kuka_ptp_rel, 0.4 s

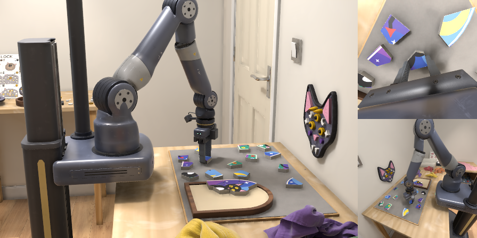R joints -29 49 107 0 24 -118, 382 176 31, 0 0 -100, 55 84 0, 44. Torso joints 537. Base. Camera 89 -1400 611, 12 96 -26, 99 -13 -1

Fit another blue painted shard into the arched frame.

PTP_REL {A1 7.54, A2 -8.13, A3 4.96, A4 -0.21, A5 3.20, A6 5.74}
GRIP(39.0)
